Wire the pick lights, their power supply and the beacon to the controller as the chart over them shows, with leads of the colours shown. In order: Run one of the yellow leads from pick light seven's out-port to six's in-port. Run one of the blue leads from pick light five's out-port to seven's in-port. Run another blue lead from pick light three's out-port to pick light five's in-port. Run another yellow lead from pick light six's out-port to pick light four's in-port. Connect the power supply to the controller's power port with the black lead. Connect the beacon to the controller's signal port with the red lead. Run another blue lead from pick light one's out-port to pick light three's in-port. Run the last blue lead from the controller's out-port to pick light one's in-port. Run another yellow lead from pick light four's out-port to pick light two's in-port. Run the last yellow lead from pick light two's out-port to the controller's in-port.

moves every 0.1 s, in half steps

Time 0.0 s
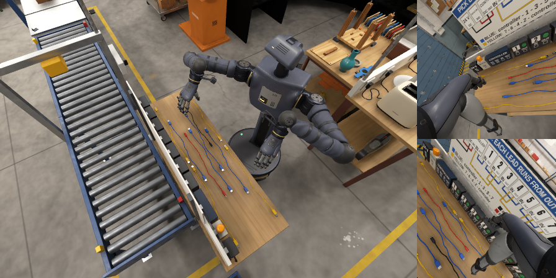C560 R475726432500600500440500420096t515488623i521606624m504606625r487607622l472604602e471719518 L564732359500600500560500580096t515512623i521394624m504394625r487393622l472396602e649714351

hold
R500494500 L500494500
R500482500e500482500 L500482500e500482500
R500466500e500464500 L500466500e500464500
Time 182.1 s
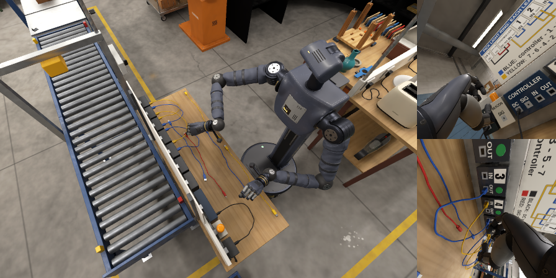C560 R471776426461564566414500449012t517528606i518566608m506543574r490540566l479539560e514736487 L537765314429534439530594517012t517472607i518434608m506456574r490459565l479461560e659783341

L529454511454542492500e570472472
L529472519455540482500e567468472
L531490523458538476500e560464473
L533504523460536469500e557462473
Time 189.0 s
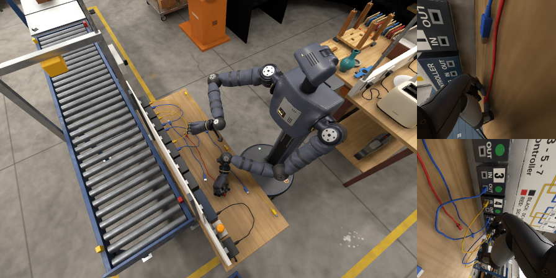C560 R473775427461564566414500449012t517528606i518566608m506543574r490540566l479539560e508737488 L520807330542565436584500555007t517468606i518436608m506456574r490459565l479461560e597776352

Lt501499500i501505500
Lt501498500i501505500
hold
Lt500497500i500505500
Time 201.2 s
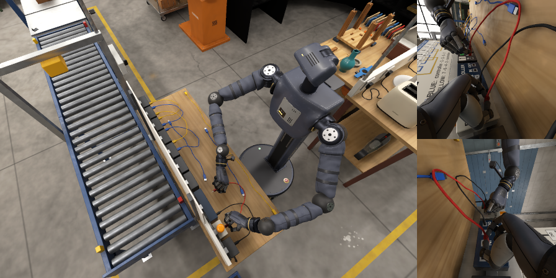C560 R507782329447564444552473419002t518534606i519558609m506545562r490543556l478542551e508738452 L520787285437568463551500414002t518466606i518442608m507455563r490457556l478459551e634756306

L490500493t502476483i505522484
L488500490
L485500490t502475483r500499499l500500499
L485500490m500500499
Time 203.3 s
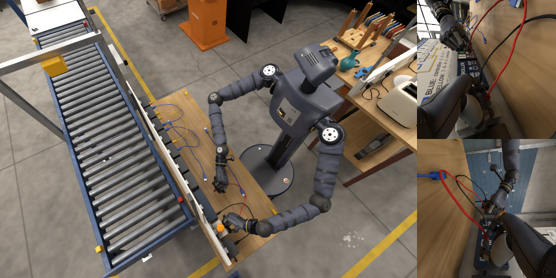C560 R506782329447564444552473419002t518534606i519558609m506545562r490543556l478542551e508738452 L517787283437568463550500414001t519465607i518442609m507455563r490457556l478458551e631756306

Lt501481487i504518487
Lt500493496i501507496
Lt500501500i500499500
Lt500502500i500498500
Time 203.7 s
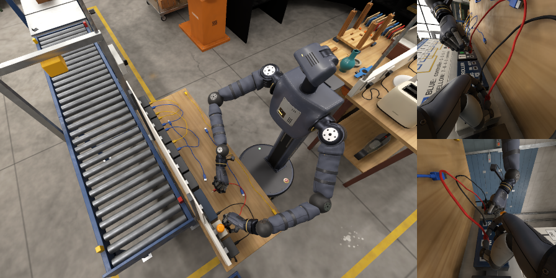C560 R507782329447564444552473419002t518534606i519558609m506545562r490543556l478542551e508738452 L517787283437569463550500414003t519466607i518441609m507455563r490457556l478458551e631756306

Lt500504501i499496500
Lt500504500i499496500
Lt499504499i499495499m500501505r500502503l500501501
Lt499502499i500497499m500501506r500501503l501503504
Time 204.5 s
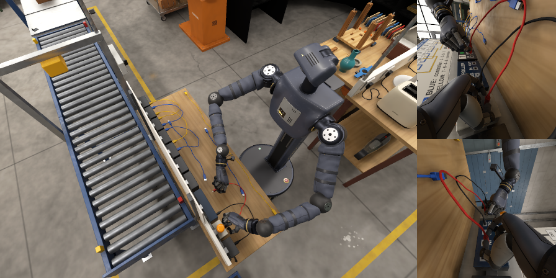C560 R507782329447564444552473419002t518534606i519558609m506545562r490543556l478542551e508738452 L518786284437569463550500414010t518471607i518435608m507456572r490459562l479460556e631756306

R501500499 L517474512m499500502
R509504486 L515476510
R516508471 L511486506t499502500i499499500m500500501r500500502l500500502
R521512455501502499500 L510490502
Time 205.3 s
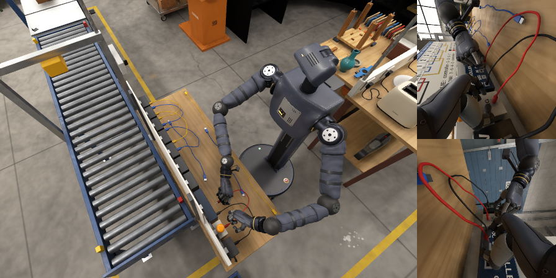C560 R512786315446565446550473418002t518534606i518558608m506545562r490543556l478542551e515742438 L524779285437569463550500414012t517472607i518434608m506456574r490460566l479461560e639753304

R486502474500502500500t501505498i501495497 L534484478
R485500484 L538488470
R490500493i501496497 L538490464
R492500497 L535494467
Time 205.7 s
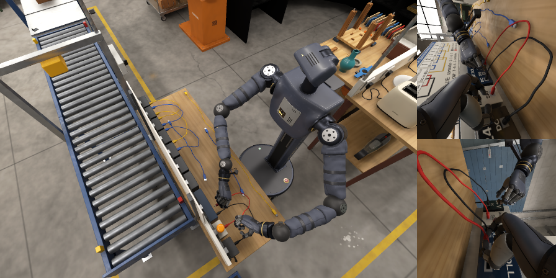C560 R509787311446565446549473417002t518534606i518558608m506545562r490543556l478542551e517741433 L533776278437568463550500414012t517473607i518434608m506456574r490460566l479461560e645751302

R494498497 L529496472
R496500498 L520498478
R496500498 L515498483
R499500499 L507500490
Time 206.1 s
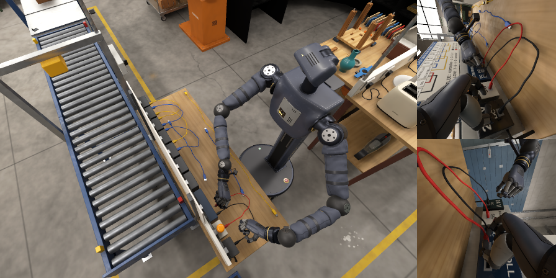C560 R508787310446565446549473417002t519534606i518558608m506545562r490543556l478542551e517740433 L537775273437568463550500414012t517473607i518434608m506456574r490460566l479461560e648750302

hold
hold
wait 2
R496500498500498497500
R490500496
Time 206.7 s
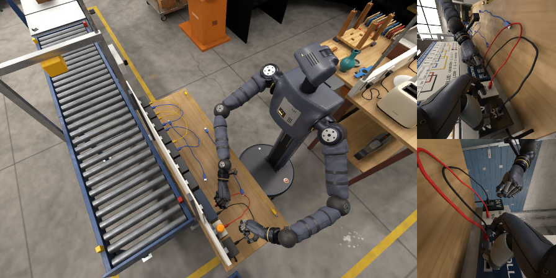C560 R508787310447565446550472418002t519534606i518558608m506545562r490543556l478542551e517740432 L537775273437569463550500414012t517473607i518434608m506456574r490460566l479461560e648750302

R489498494500498500500
R492498494
R490500496
R490500498
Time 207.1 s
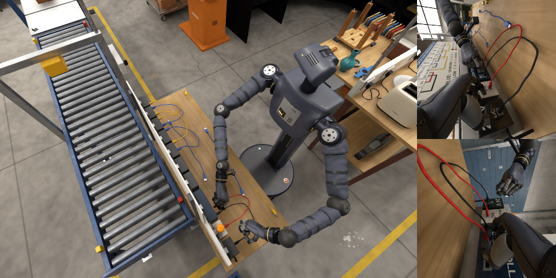C560 R506787309447565446550472418002t519534606i518558608m506545562r490543556l478542551e517738430 L537775273437569463550500414012t517473607i518434608m506456574r490460566l479461560e648750302

R493498498
hold
Rt500505498i501494498
Rt499506497i501493497
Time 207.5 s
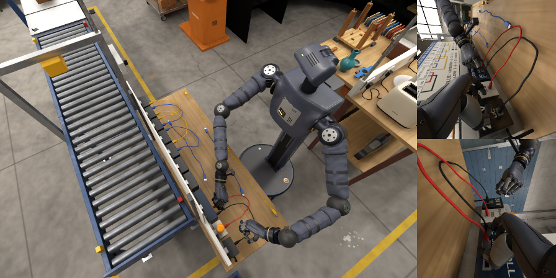C560 R506786308447565445551472418002t519534606i519558608m506545562r490543556l478542551e517737430 L538775273437568463550500414012t517473607i518434608m506456574r490460566l479461560e648750302

Rt500509495i502491495m500500501r500500501
R492502500t501516491i503485491m500499502l500500501
R486502497t502523485i505478485
R482502495t502524484i504478484m500499500
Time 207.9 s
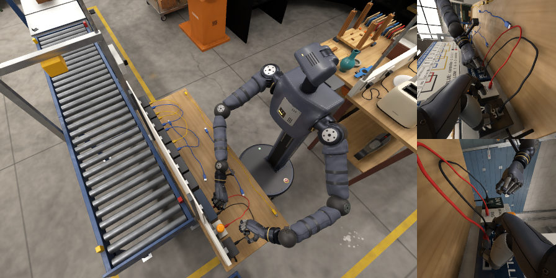C560 R505786308448565445551472418001t519535606i519558608m506544564r490543557l478542552e517737430 L538775273437568463550500414012t517473607i518434608m506456574r490460566l479461560e648750302

R479504495i505477484m500501499r500500499l501500500
R476504495
R470504495l500500499 L497502500
R466504494
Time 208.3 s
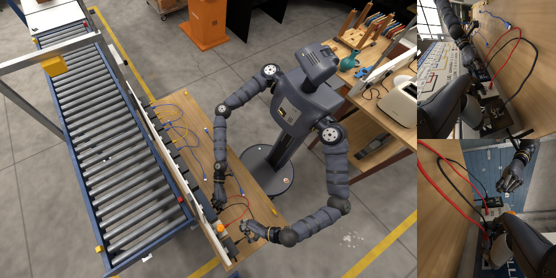C560 R503786307448565445551472419002t519535606i518558608m506545563r490543556l478542551e518736428 L538775273437568463550500414012t517473607i518434608m506456574r490460566l479461560e648750302

R468506495
R466504496
R465506495
R465506495
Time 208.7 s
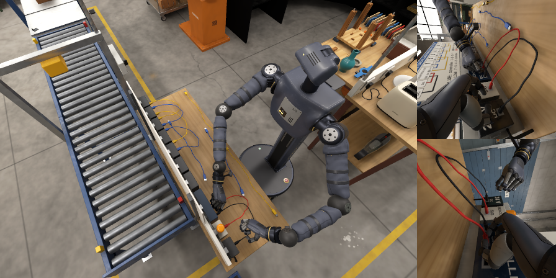C560 R503786307449565444552472419002t521535606i519558608m506545563r490542556l478542551e518735427 L538775274437568463550500414012t517473607i518434608m506456574r490460566l479461560e648750302

hold
hold
hold
R483504500500502500500
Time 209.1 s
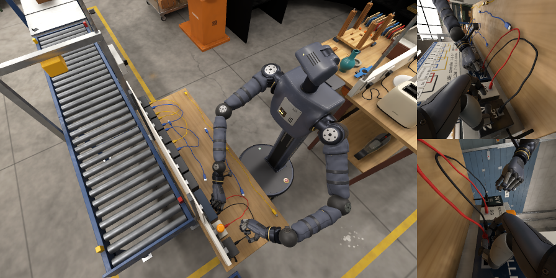C560 R503786307448565444552472419002t521535606i518558608m506545563r490542556l478542551e518735427 L538775273437568463550500414012t517473607i518434608m506456574r490460566l479461560e648750302

R499500501500500500500
R504500502
R504500502
R503500503
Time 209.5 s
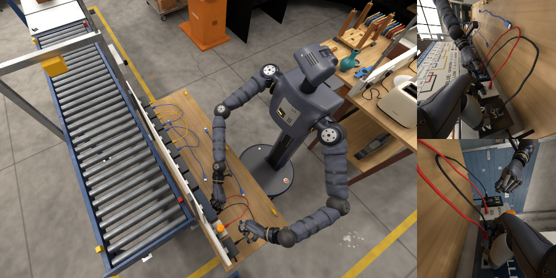C560 R503786307448565444552472419001t521535607i518558609m506545563r490542556l478542551e517735428 L537775273437569463550500413012t517473607i518434608m506456574r490460566l479461560e647750302

R503500503t500520486i505480485m500500499r500501499
Rt500516489i504483488l500501499
Rt500517489
Rt500514491i503485490
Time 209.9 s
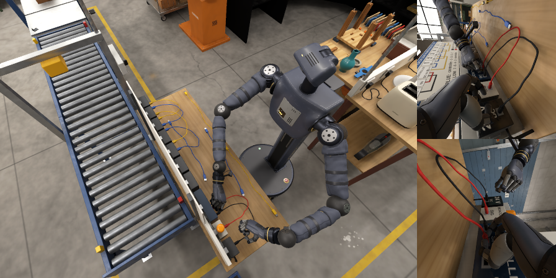C560 R503786307448565444552472419001t520535607i518558609m506545562r490543555l477543550e517735428 L537775273437569463550500414012t517473607i518434608m506456574r490460566l479461560e648750302

Rt500505497i501494497l500499501
Rt500499500i500501500
Rt500498500i499502500
Rt500496501i499504500
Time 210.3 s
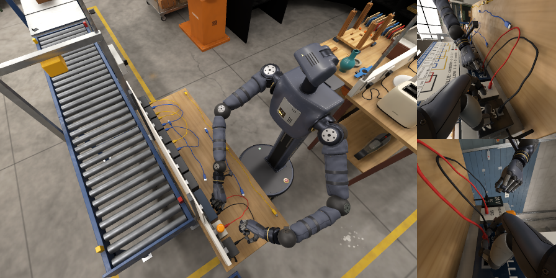C560 R503786307449565444552472419004t520533607i518560609m506545562r490543555l477542551e517735428 L537775273437569463550500414012t517473607i518434608m506456574r490460566l479461560e648750302

Rt500496500i499504499
Rt499495500i499505499m500499505r500499502l501498502
Rt499498499i500503499m500499506r500498506l501499503
Rt498500500m500500506r500496506l501498506
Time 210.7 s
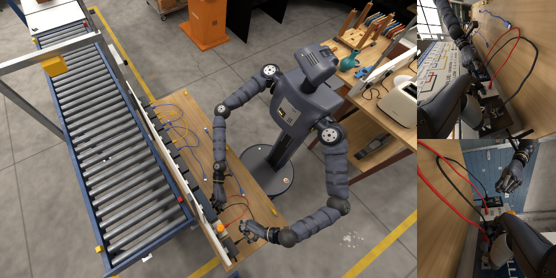C560 R503786307449565444552472419010t519529606i518565608m506544567r490541559l478540553e517735428 L537775273437569463550500414012t517473607i518434608m506456574r490460566l479461560e648750302

Rm500500506r500498506l501499504
R501498501m500500505r500500504 L501498501
R510488507m500499504r500501503l501500502 L504496507500494500500
R519476515501502499500i500499500m500499503r500500502 L507490516501490499500
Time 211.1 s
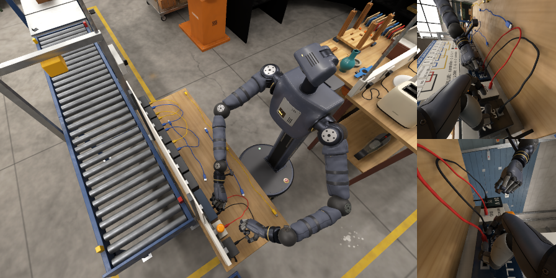C560 R504785308449565444552472419009t518530607i518565608m506544573r490540564l479539557e517735429 L538775274438569462552500414012t517473607i518434608m506456574r490460566l479461560e649750302

R529464525506512497500r500500502l500500502e480480522 L511484526503484497500
R536456535510522499500t500498500i500501500l500500502 L512480536503478497500
R536454549514528500500 L510480546503476497500
R528456559516530499500 L509480553503476497500
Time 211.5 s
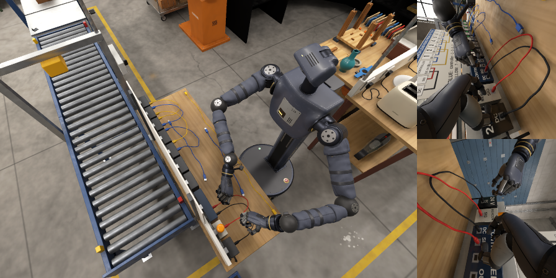C560 R511777316442569457539477411010t518529607i518565608m506543574r490540566l479539560e512731434 L540771280445571455564500423012t517473607i518434608m506456574r490460566l479461560e655747301

R518462571516532499500 L506480558503474497500
R508466584516532499500 L503484561503474497500
R498472593516528499500e478466538 L498486562504478499500
R491476595514526500500 L497488561504480499500
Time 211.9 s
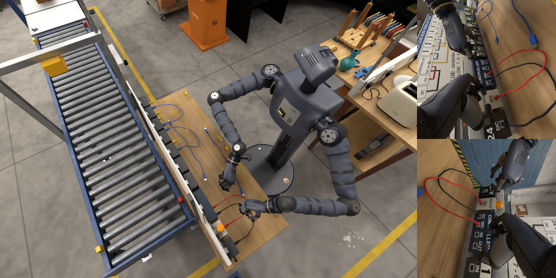C560 R513769334435573478518487403011t518528607i518566608m506543574r490540566l479539560e508725441 L541768293456573447577500436012t517473607i518434608m506456574r490460566l479461560e657747301

R485484592513522499500 L496488554501482499500
R481488587511520497500 L496490548501484499500
R478490582510518499500 L495492544501486499500
R477492574508514500500e487482548 L495494538501488499500
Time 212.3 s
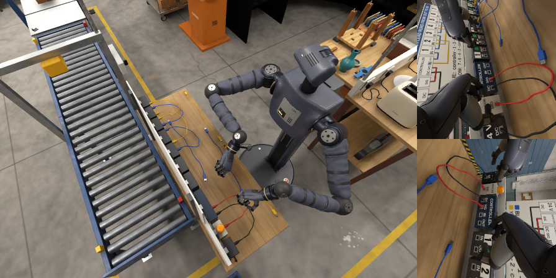C560 R508766356433574494502494400011t518528607i518566608m506543574r490540566l479539560e504722453 L541766305464574443585501447012t517473607i518434608m506456574r490460566l479461560e652752303

R479494567507512499500e490482545 L495496532501490499500
R480496560507510499500e493490542 L496496528501492499500
R483498552506508500500e495492538 L497498525501494499500
R486498544503508500500 L498498521501494499500
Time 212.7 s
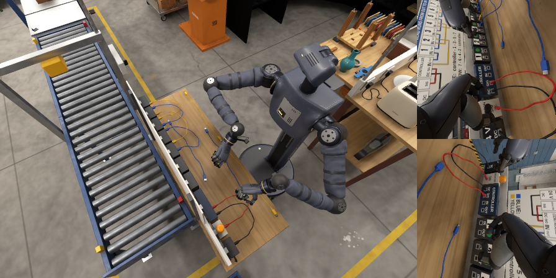C560 R504765368434575502495498400011t518528607i518566608m506543574r490540566l479539560e502719463 L540765311468575442588500452012t517473607i518434608m506456574r490460566l479461560e647755305

R492498524
R497498508 L500498503
R500500500503500500500
hold
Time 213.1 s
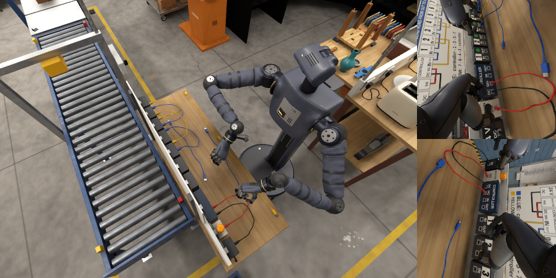C560 R504765371434575503494499400011t518528607i518566608m506543574r490540566l479539560e502719465 L540765312469575442588500453012t517473607i518434608m506456574r490460566l479461560e646756305

hold
hold
hold
hold
L500502500
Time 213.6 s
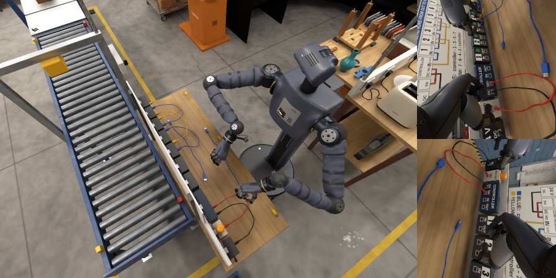C560 R504765371434575504494500400011t518528607i518566608m506543574r490540566l479539560e502719465 L540765312469575442588500453012t517473607i518434608m506456574r490460566l479461560e646756305

hold
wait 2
Lt500500501i499499502
Lt501506509i498491511
Lt501520517i497476517
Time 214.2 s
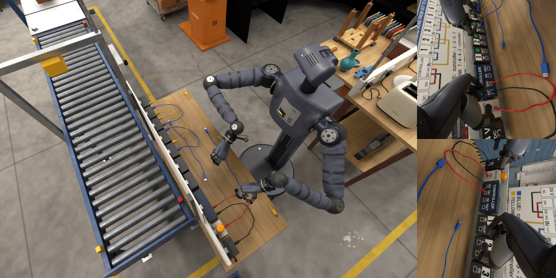C560 R504765371434575504494500400011t518528607i518566608m506543574r490540566l479539560e502719465 L540765312469575442588500453013t517473607i517433609m506456574r490460566l479461560e646756305

Lt501530516i499468513
Lt498531507i500475505
Li501485498
Lt497510498
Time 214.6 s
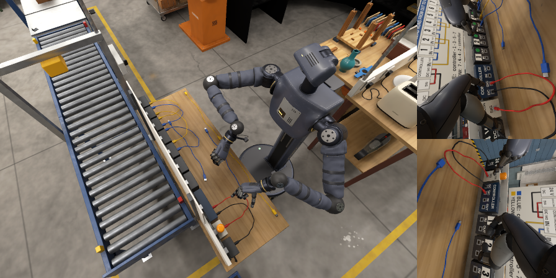C560 R504765371434575504494500400011t518528607i518566608m506543574r490540566l479539560e502719465 L540765312469575442588500453066t517508624i515398625m506456574r490460566l479461560e646756305

hold
hold
Ri500501501
Rt500494507i498508509
Rt501481516i497523516
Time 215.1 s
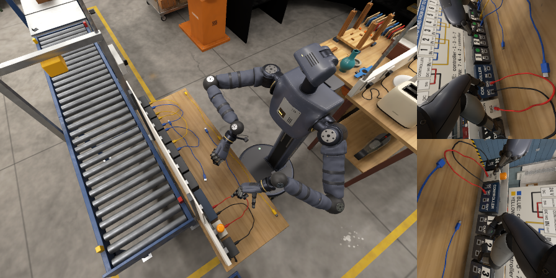C560 R504765371434575504494500400018t518525611i516571615m506543574r490540566l479539560e502719465 L540765312469575442588500453070t515512623i515398625m506456574r490460566l479461560e646756305

Rt499468516i498530514
Rt498468508i500529505
hold
Rt498491499
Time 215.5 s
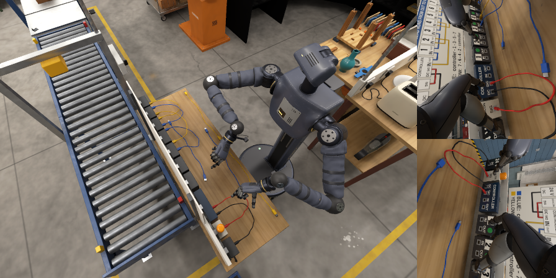C560 R504765371434575504494500400070t516489623i515605624m506543574r490540566l479539560e502719465 L540765312469575442588500453070t515512623i515398625m506456574r490460566l479461560e646756305

Rt499496499
Ri500501500
hold
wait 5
R491498514500510500500t500513502i500494502 L493498510500492500500t500494501i500506500
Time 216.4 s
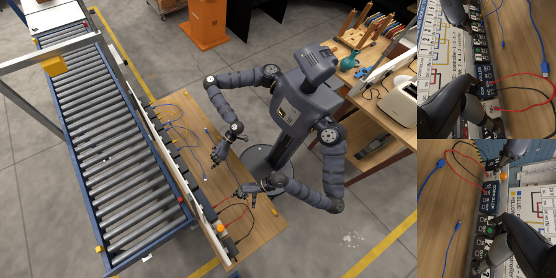C560 R504765371434575504494500400072t515488623i515606624m506543574r490540566l479539560e502719465 L540765312469575442588500453070t515512623i515398625m506456574r490460566l479461560e646756305

R481498529500520500500t500518502i500488502 L483498519500484500500t500488501i500511500
R469498546500522500500t500516501i500488501 L472500529500482500500t500487501i500511500
R459500561500520500500t500512500i500489500 L467500537500484500500t500487500i500511500
R453500575500520500500t500513500i500490500e501492562 L461502546499484501500t500488500i500513500
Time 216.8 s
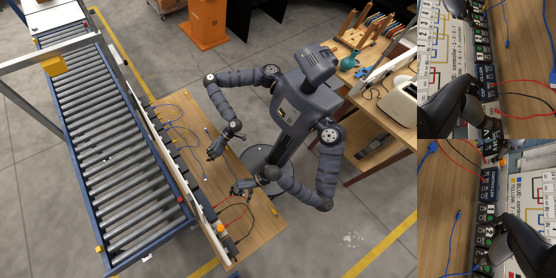C560 R498765380435575513479499402046t515506624i515591626m506543574r490540566l479539560e502719471 L535765317476575439593501464049t515498624i515411625m506456574r490460566l479461560e634761309

R448500585500520500500t500515500i500489500e505492575 L455502551497484500500t500487500i500512500
R445498588500518500500t500513500i500489500e509492585 L452504554499486499500t500488500i500511500
R444500589500518500500t500510500i500489500e515494582 L452506554500486500500t500489500i500512500
R444500589500518500500t500507500i500488500e519492581 L452508554500486500500t500491500i500505500
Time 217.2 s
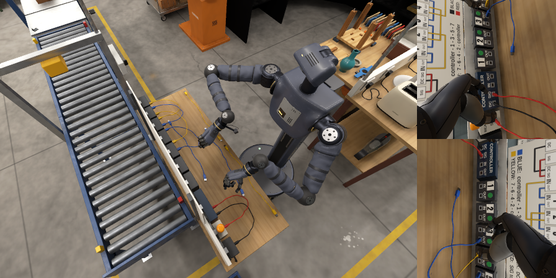C560 R486765399438575522465499406023t515522625i515578626m506543574r490540566l479539560e504717489 L525766328483575436597500475026t515483624i515427626m506456574r490460566l479461560e617766318

R444500589500518500500t500501500i500493500e523492580 L452510554500486500500t500491500i500505500
R445502591500518500500t500502500i500494500e528494576 L451512553500486500500t500497500i500507499l500500499
R445502588500518500500t500504499i500495499m500500499e529494571 L451512553499486501500t501484496i502522494m500500497r500500498l500500498
R444502589500518500500t501514497i501486497m500500497r500500498l500500498e531490564 L451516550499486501500t500498499i500503499m499500500r499500500l500499500
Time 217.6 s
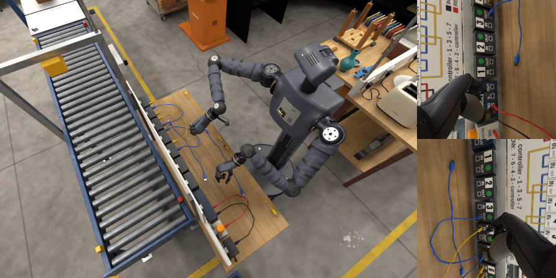C560 R475765417441575529455499411016t515525625i516569626m507543574r490540566l479539560e510716506 L516768338489575434599500484015t515476624i515434625m507456574r490460566l479461560e603767329

R444504589501518501500t499500500i500499500m500501500r500500501l501500500 L451520550500486500500t501484496i502511497m500500498r500499498l500499499
R446504585501520501500t499496501i499503501r500500501 L449522548500486500500t499505502i498489503m500500502r500500501l500500501
R448506582500520500500m500500502l500500501 L449524548501484501500m500500501r500500501
R451506579500520500500 L454528544501484501500
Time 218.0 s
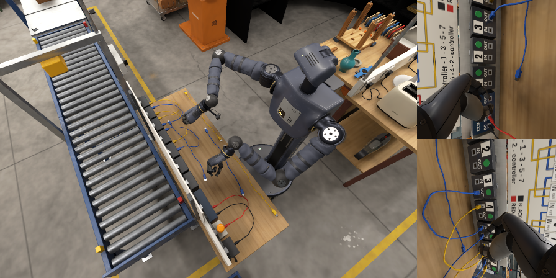C560 R462766438446575539441499419013t515527624i515567626m507544574r490540566l479539560e516715517 L503773350498575434600500497008t515470624i515437625m506456574r490460566l479461559e591766342

R454508574500522500500 L458532540499484501500e459480541
R459510564500524500500 L461536534499482501500e457466527
R463512554500524500500 L463538527500482500500i500499500e457462524
R471516545500526500500 L467544520501480501500e461468529
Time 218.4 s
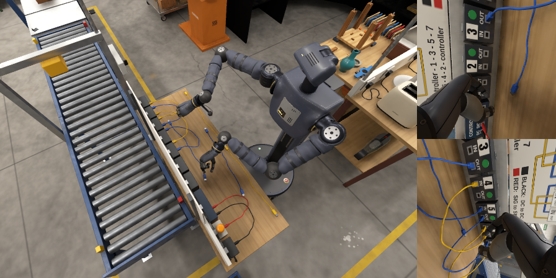C560 R453768453454575547428499431014t515526625i515567626m507543575r490540566l479539560e520715522 L495781358507574433599500511013t514473624i515434625m506456574r490460566l479461560e581760349

R476518536501526501500 L474546516501480501500e468474533
R485520522501522501500 L483544511500484500500e475478526
R493522513500516500500 L489540505500488500500e483482517
R498524504500508500500 L494534500e491490508
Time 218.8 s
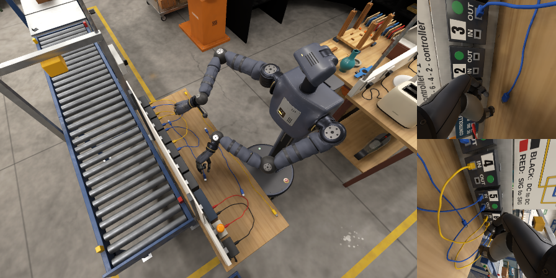C560 R450772459461575554418499443014t515526625i515567626m507543575r490540566l479539560e518716519 L491790360515574434597500523014t514473624i515433625m506456574r490460566l479461560e576755355

R500520500 L499524499501498501500e499496501
R501512499 L500514500
hold
R500500500
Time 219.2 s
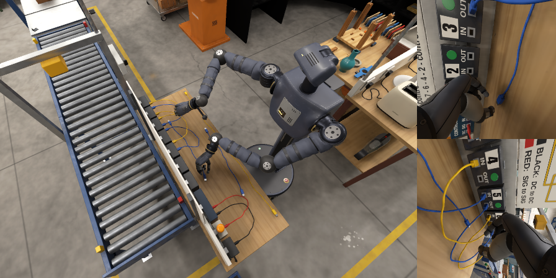C560 R449776459462575555417499444014t515526625i515567626m507543575r490540566l479539560e518717519 L490794360516574435597501525014t514473624i515433625m506456574r490460566l479461560e575754356

hold
hold
hold
L501498499
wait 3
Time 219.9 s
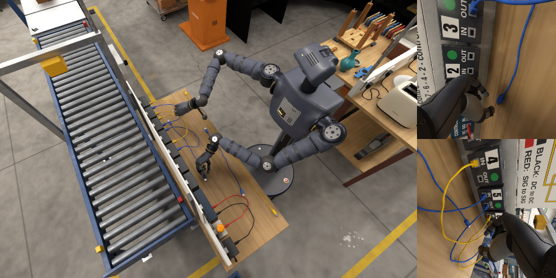C560 R449776459462575555417499444014t515526625i515567626m507543575r490540566l479539560e518717519 L490794360516575435597501525014t514473624i515433625m506456574r490460566l479461560e575754356

L499516496e497496497
L499532493e493492496
L499538493e492490497
L499536496499500499500e493490501
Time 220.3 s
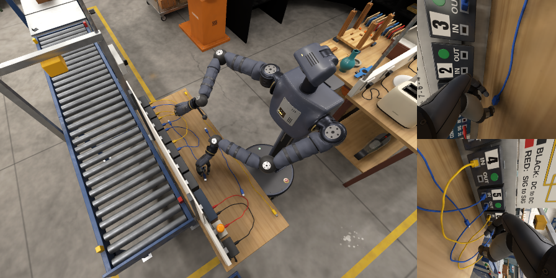C560 R449776459462575555417499444014t515526625i515567626m507543575r490540566l479539560e518717519 L490800359516574435597500525014t514473624i515433625m506456574r490460566l479461560e575753355

L500528497e496494504
L500520500e497498503
L500512500e499498501
hold
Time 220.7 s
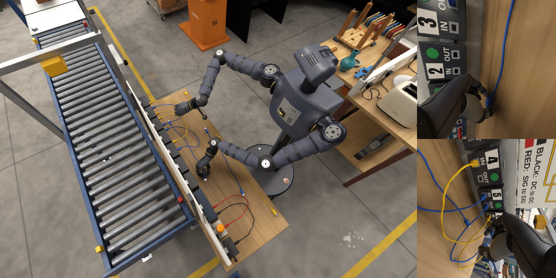C560 R449776459462575555417499444014t515526625i515567626m507543575r490540566l479539560e518717519 L490804359517574434597500525014t514473624i515433625m506456574r490460566l479461560e574752356

Lt501500500
Lt501495500i500503500
Li500504500
Lt501494500
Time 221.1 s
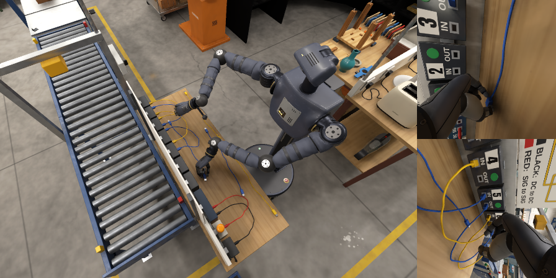C560 R449776459462575555417499444014t515526625i515567626m507543575r490540566l479539560e518717519 L490804359516574434597500525011t514471625i515434625m506456574r490460566l479461560e574752356

Lt501495500i501505500
Lt501495500i501506500
Lt501495500i501507500
Lt501495500i501508500
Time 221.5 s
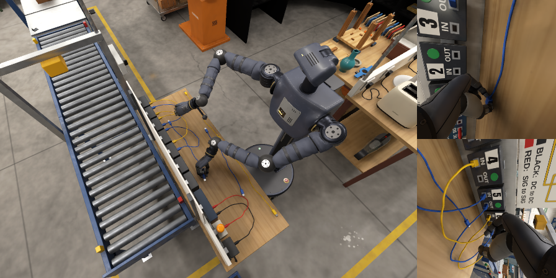C560 R449776460462575555417499444014t515526625i515567626m507543575r490540566l479539560e518717519 L490804359516574434597501525004t514465625i515436627m506456574r490460566l479461560e574752356

Lt500499500i501509499
Lt501494498i502510497r500500499l500500499
Lt502488496i503515495m500500497r500500497l500500498
Lt502483494i503519493l501500497
